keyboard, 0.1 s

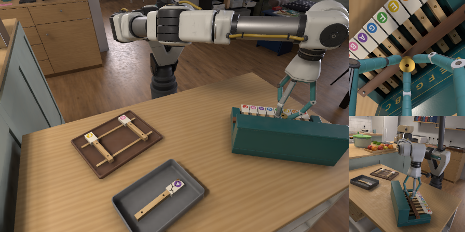R 346 447 523, -1 100 0, 17 0 -99, 23, tips 0 -17 199, 16 9 199, -16 9 199. Base. Camera 536, 0 65 76, 100 0 0

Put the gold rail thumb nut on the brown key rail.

> f2 x15
